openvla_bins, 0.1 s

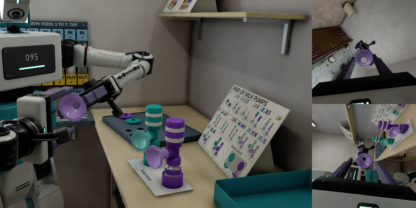R -210 16 791, 19 -23 95, -4 97 24, 90. L -205 6 838, -20 24 -95, 86 -42 -28, 69. Base. Camera 529, 3 -97 -25

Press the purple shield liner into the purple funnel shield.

129 126 134 128 128 128 179 128 128 128 128 128 128 119 128 128 128
